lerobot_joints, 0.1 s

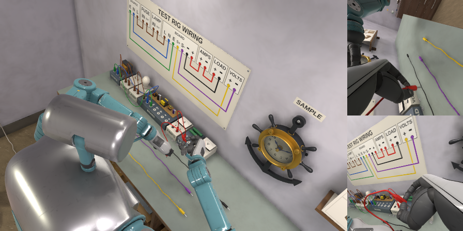R joints 62 40 -62 123 34 -45 104, 488 14 251, 2 87 -50, 100 0 5, 1, tips 17 35 106, 19 56 108, 6 45 65. L joints 73 46 -83 125 41 -49 -1, 462 68 128, 50 1 -87, -16 98 -8, 0, tips 15 -35 124, 16 -56 125, 7 -45 63. Torso joints 296. Base. Camera -79 -393 1136, 52 44 -73, 75 -65 13
{"right_j1.pos": 62.0, "right_j2.pos": 39.9, "right_j3.pos": -62.5, "right_j4.pos": 123.1, "right_j5.pos": 34.5, "right_j6.pos": -45.1, "right_j7.pos": 103.6, "right_grip.pos": 1, "right_thumb_x.pos": 17.4, "right_thumb_y.pos": 34.6, "right_thumb_z.pos": 105.7, "right_index_x.pos": 19.2, "right_index_y.pos": 56.3, "right_index_z.pos": 107.9, "right_middle_x.pos": 6.5, "right_middle_y.pos": 44.5, "right_middle_z.pos": 64.6, "left_j1.pos": 72.9, "left_j2.pos": 46.1, "left_j3.pos": -82.7, "left_j4.pos": 125.5, "left_j5.pos": 41.0, "left_j6.pos": -48.8, "left_j7.pos": -0.8, "left_grip.pos": 0, "left_thumb_x.pos": 15.2, "left_thumb_y.pos": -35.4, "left_thumb_z.pos": 124.2, "left_index_x.pos": 16.0, "left_index_y.pos": -56.3, "left_index_z.pos": 125.2, "left_middle_x.pos": 6.9, "left_middle_y.pos": -44.8, "left_middle_z.pos": 63.1, "t1.pos": 296.5, "forward.pos": 0.0, "left.pos": 0.0, "turn_left.pos": 0.0}

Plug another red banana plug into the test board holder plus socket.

{"right_j1.pos": 61.6, "right_j2.pos": 39.2, "right_j3.pos": -62.4, "right_j4.pos": 122.9, "right_j5.pos": 33.3, "right_j6.pos": -45.7, "right_j7.pos": 104.2, "right_grip.pos": 0, "right_thumb_x.pos": 17.6, "right_thumb_y.pos": 37.4, "right_thumb_z.pos": 104.2, "right_index_x.pos": 19.4, "right_index_y.pos": 53.0, "right_index_z.pos": 106.2, "right_middle_x.pos": 6.5, "right_middle_y.pos": 44.6, "right_middle_z.pos": 64.5, "left_j1.pos": 73.1, "left_j2.pos": 47.0, "left_j3.pos": -82.8, "left_j4.pos": 125.2, "left_j5.pos": 42.0, "left_j6.pos": -47.8, "left_j7.pos": -1.8, "left_grip.pos": 0, "left_thumb_x.pos": 16.3, "left_thumb_y.pos": -48.8, "left_thumb_z.pos": 119.5, "left_index_x.pos": 18.0, "left_index_y.pos": -43.1, "left_index_z.pos": 120.3, "left_middle_x.pos": 6.9, "left_middle_y.pos": -44.8, "left_middle_z.pos": 63.0, "t1.pos": 296.5, "forward.pos": 0.0, "left.pos": 0.1, "turn_left.pos": 0.0}
